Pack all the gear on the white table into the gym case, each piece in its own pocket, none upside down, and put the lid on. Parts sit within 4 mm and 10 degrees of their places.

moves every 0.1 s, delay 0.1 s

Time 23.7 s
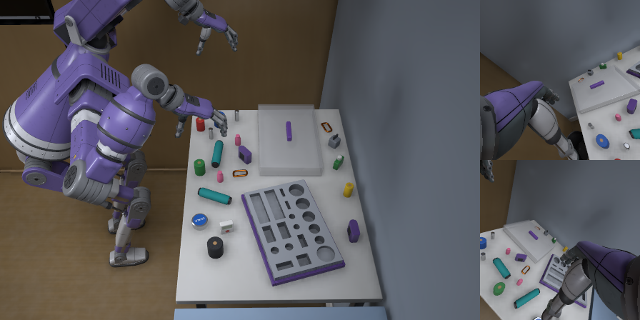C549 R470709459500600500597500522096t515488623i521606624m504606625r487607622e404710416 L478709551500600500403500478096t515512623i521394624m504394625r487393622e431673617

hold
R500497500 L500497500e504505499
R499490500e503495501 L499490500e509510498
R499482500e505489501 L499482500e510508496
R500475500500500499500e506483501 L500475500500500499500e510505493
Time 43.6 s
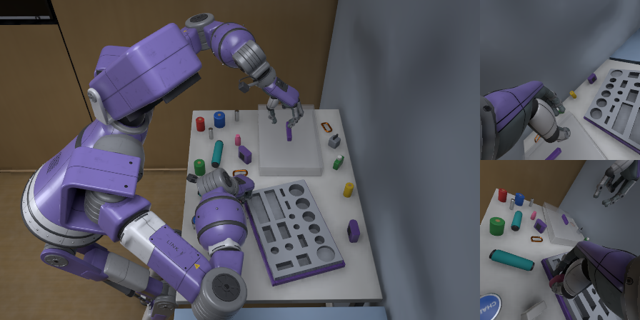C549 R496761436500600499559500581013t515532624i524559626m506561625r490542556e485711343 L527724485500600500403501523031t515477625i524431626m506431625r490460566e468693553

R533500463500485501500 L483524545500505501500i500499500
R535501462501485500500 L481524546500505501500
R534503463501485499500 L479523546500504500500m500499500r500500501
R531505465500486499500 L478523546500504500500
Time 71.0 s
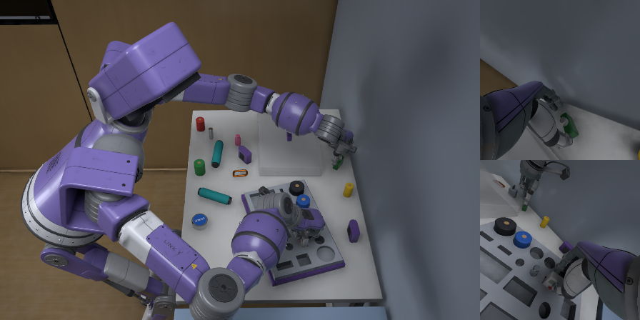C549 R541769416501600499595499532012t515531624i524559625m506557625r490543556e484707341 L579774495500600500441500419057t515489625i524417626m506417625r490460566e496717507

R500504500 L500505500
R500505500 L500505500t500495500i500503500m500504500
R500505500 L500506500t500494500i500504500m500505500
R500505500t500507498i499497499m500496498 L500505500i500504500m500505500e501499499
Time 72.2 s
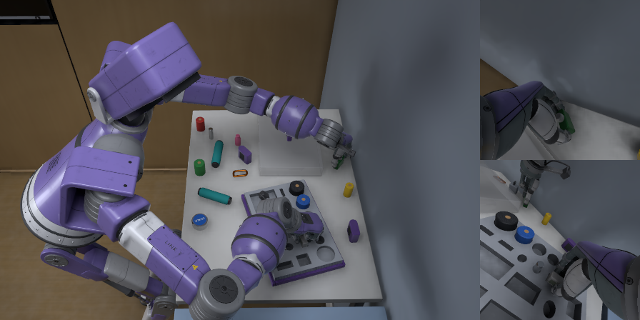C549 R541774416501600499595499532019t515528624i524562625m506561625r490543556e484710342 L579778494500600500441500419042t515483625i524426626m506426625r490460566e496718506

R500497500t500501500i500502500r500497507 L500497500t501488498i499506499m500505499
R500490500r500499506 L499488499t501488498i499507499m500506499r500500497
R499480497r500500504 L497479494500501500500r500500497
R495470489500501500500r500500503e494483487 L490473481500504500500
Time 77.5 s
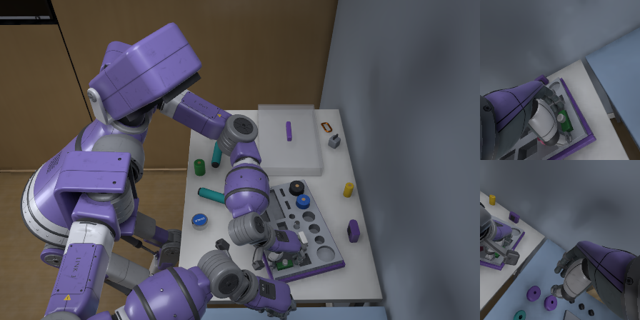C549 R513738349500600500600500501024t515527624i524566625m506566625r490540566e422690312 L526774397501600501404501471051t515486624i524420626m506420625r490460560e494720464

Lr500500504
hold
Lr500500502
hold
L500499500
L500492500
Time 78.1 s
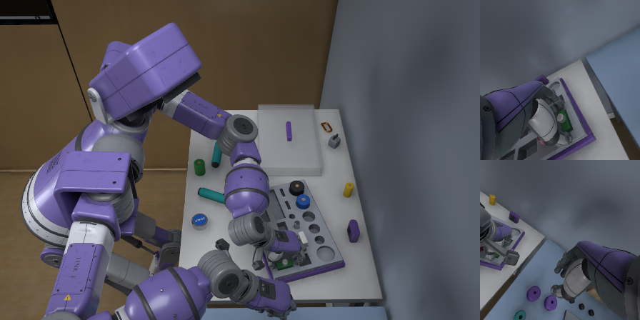C549 R513738349500600500600500501024t515527624i524566625m506566625r490540566e422690312 L526774397501600501404501471051t515486624i524420626m506420625r490460566e494720464

L500483500e504490501
L500473506e508484508
L502464515500501500500t500499500i500501500m500501500e511482517
R500500500 L504468530500502500500t500493500i500507500m500507500e514478532
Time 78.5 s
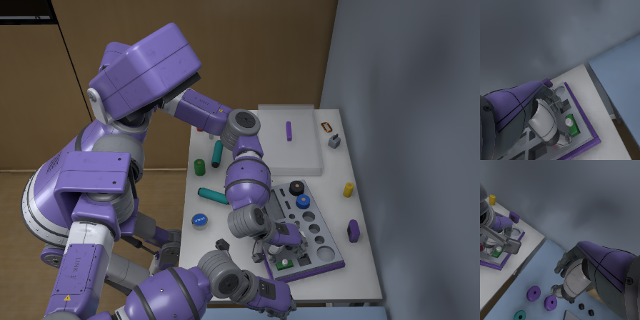C549 R513738349500600500600500501024t515527624i523566625m506566625r490540566e422690312 L526764398501600501404501472051t515486624i524420626m506420625r490460566e496716465

L504478544500503500500t500496500i500504500m500505500e514479546
L505487552500504500500t500494500m500502500r500500499e509487555
L505493555500504501500t500498500i500503500m500502500r500501500e503493558
L505497554500504501500t500496500i500506500m500505500r500501500e498494557
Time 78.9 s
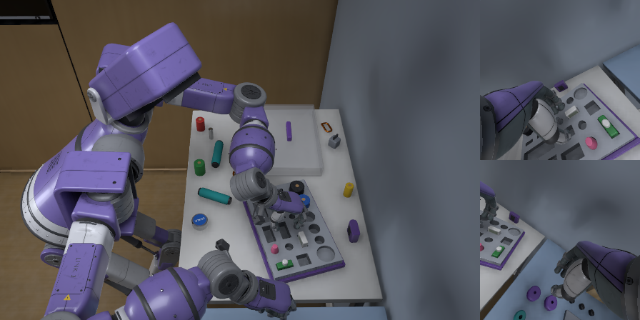C549 R513738349500600500600500501024t515527624i524566625m506566625r490540566e422690312 L529755418501600500403501477042t515481624i524424626m506425625r490460566e502708484

L505499554500504501500t500496500r500500501
L506499556501503501500t500496500m500504500r500499500
L506499556501503500500t500496499i499502499m500502499
L505500555500504500500t499500500i500501500m500501500e478493554
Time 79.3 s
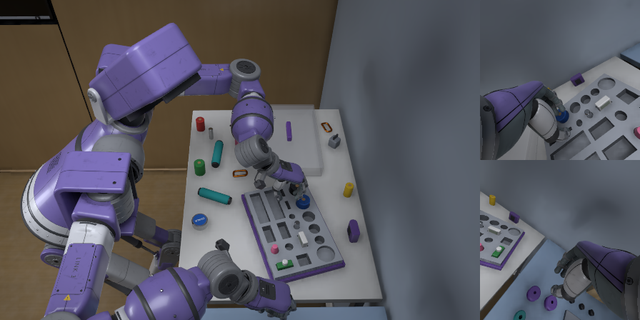C549 R513738349500600500600500501024t515527624i523566625m506566625r490540566e422690312 L531755442501600500402501482032t515477624i524430626m506430625r490460566e499706510

L505500555500504501500t500499500i500501500m500501500e473496554
L505500554500504501500t500495500i500503500m500503500r500500499e469498549
L505501555500504500500t500499500i500499500m501500500r500501500e465495547
L506499556500504500500i500499500m500499500e463491543
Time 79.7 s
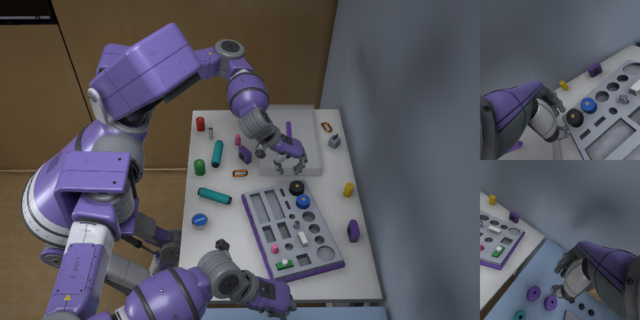C549 R513738349500600500600500501024t515527624i523566625m506566625r490540566e422690312 L533755466500600500401500488027t515474624i524433625m506432625r490459566e487705533

L505500554500503500500r500500501e462492538
L506500554500503500500e462492532
L506501555500504500500e461491529
L505502555500504500500e463490524
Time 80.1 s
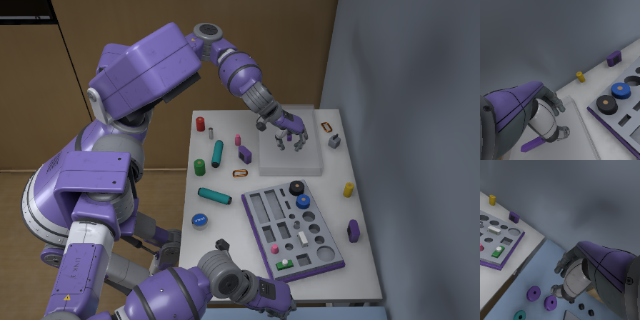C549 R513738349500600500600500501024t515527624i523566625m506566625r490540566e422690312 L536755490500600500400500494029t515475624i524431625m506430625r490460566e471701550

L505504555500503500500
L505507553500503500500
L505511548500503500500
L504514534500503500500
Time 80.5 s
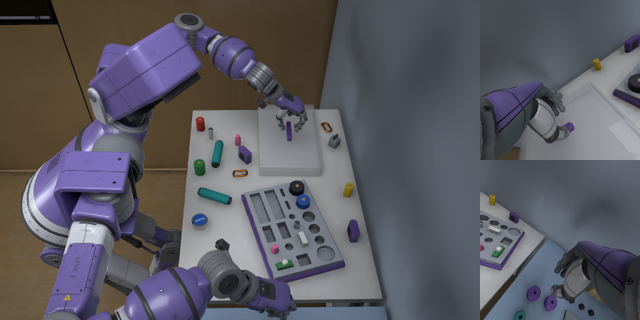C549 R513738349500600500600500501024t515527624i524566625m506566625r490540566e422690312 L538757513500600500400500499030t515475624i524431625m506430625r490460567e455698559

L502516519
L500512508
hold
L500501500
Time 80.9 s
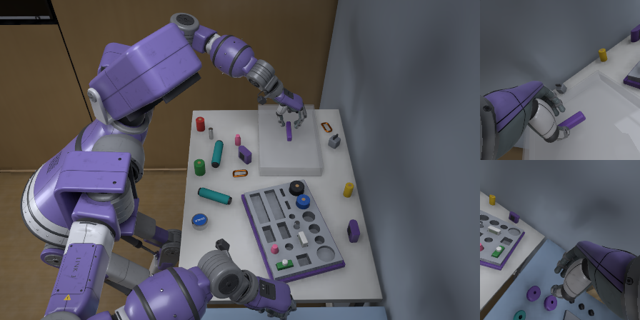C549 R513738349500600500600500501024t515527624i524566625m506566625r490540566e422690312 L539762521500600500400500501030t515475624i524431625m506430625r490460567e451698560

hold
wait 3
L500504500
L500508500
L500511500
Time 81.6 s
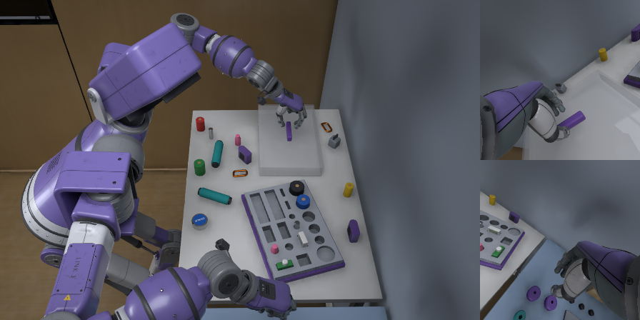C549 R513738349500600500600500501024t515527624i523566625m506566625r490540566e422690312 L539763521500600500400500501030t515475624i524431625m506430625r490460567e451699560

L500512500t500497500i500503500m500503500
L500510500t500495500i500505500m500505500
L500508500
L500505500t500496500i500505500m500505500
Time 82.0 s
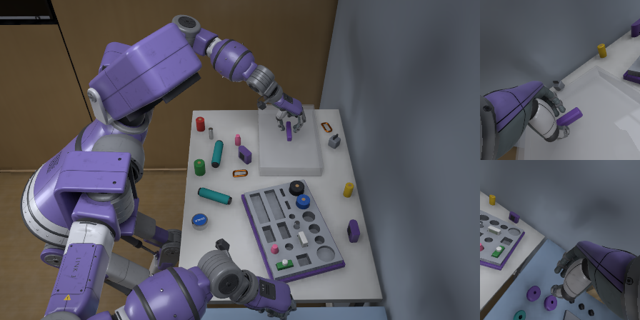C549 R513738349500600500600500501024t515527624i524566625m506566625r490540566e422690312 L539768521500600500400500501025t515473624i524433625m506433625r490460567e452700560

L500503500t500496500i500505500m500505500
Li500505500m500505500
Lt500496500i500505500m500505500
Lt500498500i499500500m500505500
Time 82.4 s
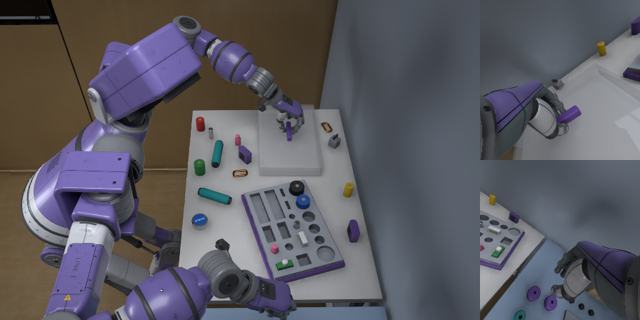C549 R513738349500600500600500501024t515527624i524566625m506566625r490540566e422690312 L539769521500600500400500501015t515468624i524439626m506439625r490460567e452701560

Lt500497499i499502499m500501499r500500499
L500500500t501492497i499503498m500502498r500500497
Lt501488496i499506498m500504497
Lr500500497
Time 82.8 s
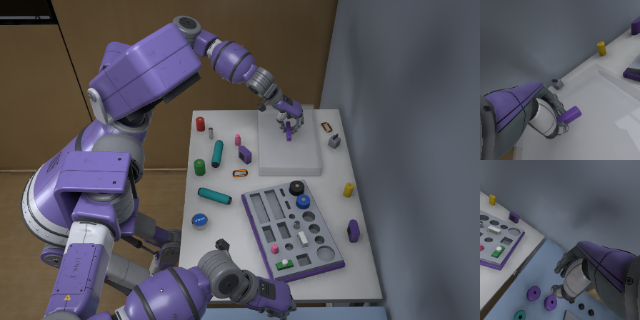C549 R513738349500600500600500501024t515527624i524566625m506566625r490540566e422690312 L539770521500600500400500501012t515468624i523440625m506440625r490460565e452701560

Lr500500497
Lr500500497
Lr500500497
Lr500500497
L500499499
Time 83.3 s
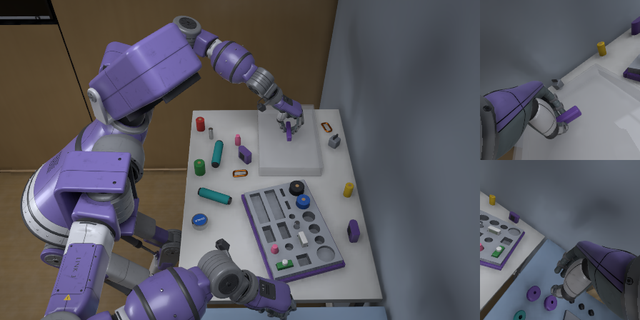C549 R513738349500600500600500501024t515527624i523566625m506566625r490540566e422690312 L539770521500600500400500501012t515467624i523440625m507440625r490460561e452701560

Lr500499497
hold
hold
R501502510500496500500t500495500i500506500m500506500 L500492500500498500500r500499499
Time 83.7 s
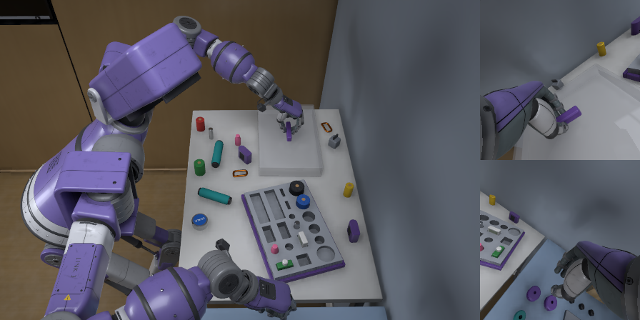C549 R513738349500600500600500501024t515527624i524566625m506566625r490540566e422690312 L539769521500600500400500501012t515467624i523440625m507440625r490459557e452701560

R503505521500492500500t500490500i500510500m500510500 L500485500500495500500
R505509535500488500500t500491500 L499485500500490500500
R506512546500485500500 L498490499500485500500
R505512550500483500500 L497494499500482500500
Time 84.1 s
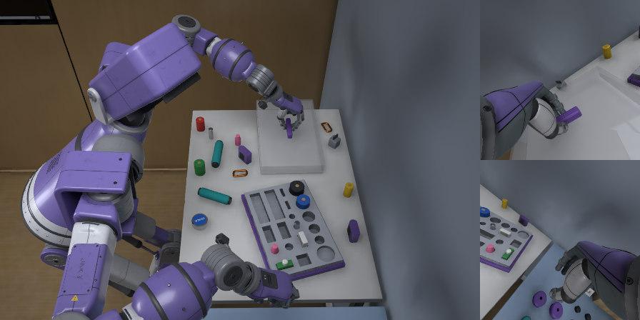C549 R514740358500600500599500512040t515520625i524574625m506574626r490540566e428690312 L538765521500600500400500493012t515467624i523440625m507440625r490458556e452700560

R502512552500482500500 L497496500500482500500e508498497
R498512553500482500500 L498499500500484500500e508499497
R494513554500482500500 L498501499500487500500
R491512554501483500500 L498506499500492501500
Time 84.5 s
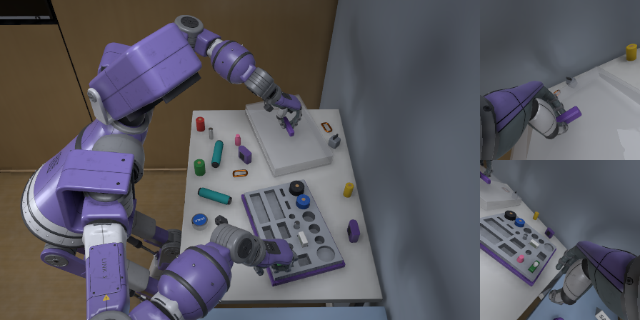C549 R515746381500600499593500537043t515518624i524576625m506576626r490540566e444693314 L537763521501600500405500467012t515467624i523440625m507440625r490458556e455700559

R488511552501484500500e537506514 L499508500
R484511550500484500500 L500505500
R481510549500485500500
R477510549500485500500 L500500500
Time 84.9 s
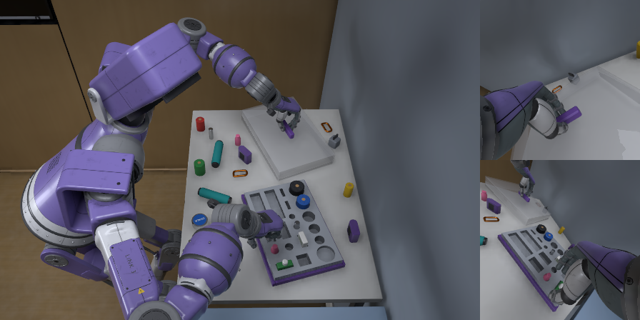C549 R510751404500600499580500560043t515518624i524576625m506576626r490540566e460696320 L537766521500600500408500461012t515467624i523440625m507440625r490458556e456701558

R475510548501486500500
R474510547501487500500e535513529
R473510547500487500500e536514533
R472511546500487500500e534516539
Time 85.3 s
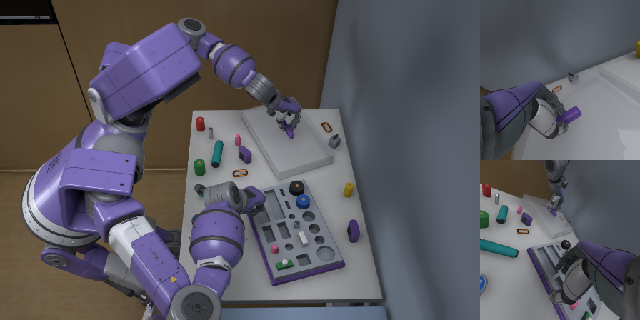C549 R499755425500600500566500575043t515518624i524576625m506576626r490540566e476702332 L537766521500600500408500461012t515467624i523440625m507440625r490458556e456701558

R470512545501487500500
R470514544501488500500
R470516542500488500500
R473520538500489500500
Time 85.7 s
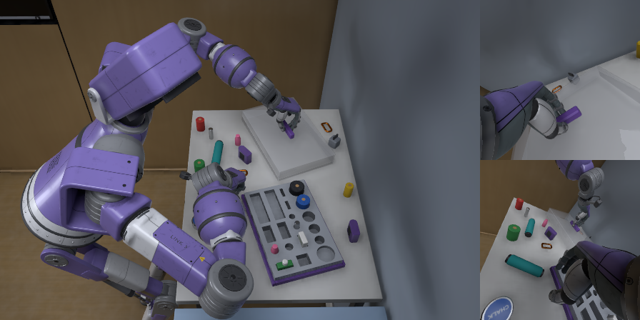C549 R487761445500600500550500587043t515518624i524576625m506576626r490540566e490711350 L537766521500600500408500461012t515467624i523440625m507440625r490458556e457701558

R476523534500491500500e510521538
R484521522500494500500
R492517510
R498510502501499500500
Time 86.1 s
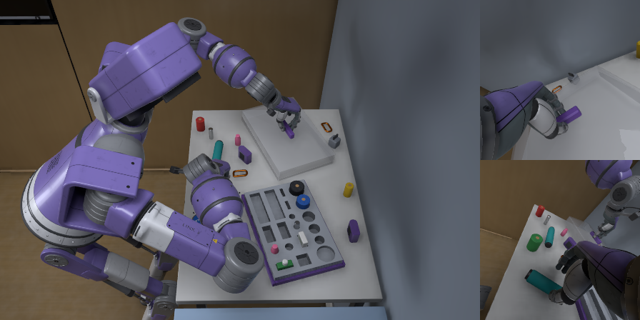C549 R477770460500600499538501593043t515518624i524576625m506576626r490540566e494720366 L537766521500600500408500461012t515467624i523440625m507440625r490458556e456701558

R499504500
hold
R500500500
hold
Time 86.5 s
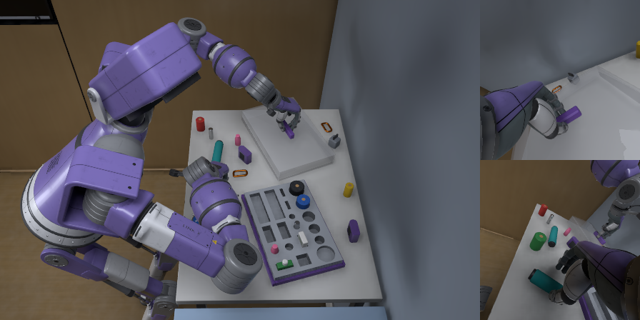C549 R476773460500600500537500593043t515518624i524576625m506576626r490540566e494722366 L537766520500600500408500461012t515467624i523440625m507440625r490458556e456701558

hold
hold
hold
L500501500500499499500
